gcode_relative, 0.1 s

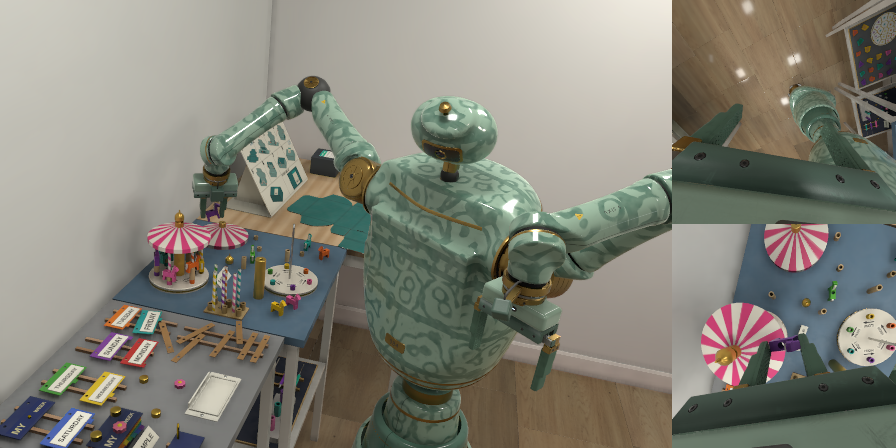R 255 -621 201, -11 -28 -95, -93 37 -1, 39. L 300 350 355, 0 0 -100, 0 -100 0, 110. Base. Camera 1086 779 948, -61 -67 -42, -76 64 11

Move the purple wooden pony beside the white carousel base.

T1 G91 G1 X-1.0 Y-0.1 Z-0.3 A0.0 B0.0 C0.0 S33.7
